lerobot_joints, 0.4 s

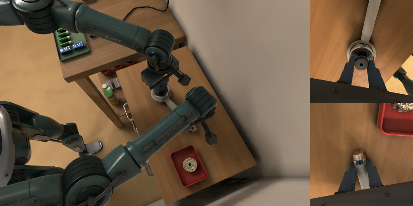R joints 63 8 -45 34 43 -87 -89, 621 -177 16, 0 2 -100, -96 -28 -1, 23. L joints 79 -11 -93 29 -94 81 147, 579 -27 67, -1 0 -100, -96 -27 1, 26. Torso joints 505. Base. Camera 472 -304 636, 11 37 -92, 92 -38 -5
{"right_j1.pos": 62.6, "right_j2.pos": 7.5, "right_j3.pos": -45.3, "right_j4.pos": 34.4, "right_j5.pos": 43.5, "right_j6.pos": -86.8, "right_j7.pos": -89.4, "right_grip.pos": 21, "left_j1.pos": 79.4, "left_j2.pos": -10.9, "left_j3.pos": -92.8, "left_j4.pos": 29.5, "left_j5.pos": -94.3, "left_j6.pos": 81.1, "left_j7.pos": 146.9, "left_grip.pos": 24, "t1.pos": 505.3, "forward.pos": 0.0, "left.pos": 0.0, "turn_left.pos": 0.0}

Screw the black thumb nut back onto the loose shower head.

{"right_j1.pos": 62.6, "right_j2.pos": 7.6, "right_j3.pos": -45.2, "right_j4.pos": 34.5, "right_j5.pos": 43.5, "right_j6.pos": -86.9, "right_j7.pos": -89.4, "right_grip.pos": 0, "left_j1.pos": 78.5, "left_j2.pos": -11.6, "left_j3.pos": -93.0, "left_j4.pos": 27.9, "left_j5.pos": -94.5, "left_j6.pos": 80.3, "left_j7.pos": 146.1, "left_grip.pos": 0, "t1.pos": 505.4, "forward.pos": 0.0, "left.pos": 0.0, "turn_left.pos": 0.0}
